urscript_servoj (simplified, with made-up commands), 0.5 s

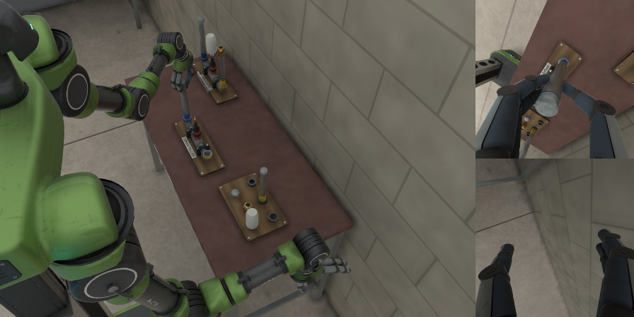R joints 0 8 92 0 -106 9, 582 -235 947, 55 -11 -83, 82 -13 56, 126, tips 0 -75 146, 12 74 147, -12 74 147. L joints 49 37 57 11 -66 158, 498 693 985, -16 -9 -98, 86 48 -18, 18, tips 0 19 145, 12 -16 147, -12 -16 147. Torso joints 771. Base. Camera 154 -593 2129, 26 58 -78, 90 -43 -1
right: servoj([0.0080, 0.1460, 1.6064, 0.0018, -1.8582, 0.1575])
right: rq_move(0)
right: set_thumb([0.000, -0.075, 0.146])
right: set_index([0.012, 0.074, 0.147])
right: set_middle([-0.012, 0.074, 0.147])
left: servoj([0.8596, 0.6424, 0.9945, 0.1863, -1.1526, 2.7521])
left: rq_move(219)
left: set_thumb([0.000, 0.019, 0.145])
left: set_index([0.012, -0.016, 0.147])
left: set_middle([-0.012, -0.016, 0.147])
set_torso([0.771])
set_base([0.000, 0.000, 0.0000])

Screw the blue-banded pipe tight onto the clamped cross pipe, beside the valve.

right: servoj([0.0075, 0.1448, 1.6086, 0.0016, -1.8588, 0.1579])
left: servoj([0.8901, 0.7536, 0.7944, 0.5127, -1.5861, 1.4849])
left: rq_move(251)
left: set_thumb([0.000, -0.006, 0.133])
left: set_index([0.012, 0.003, 0.138])
left: set_middle([-0.012, 0.002, 0.138])
set_base([0.000, 0.000, -0.0003])
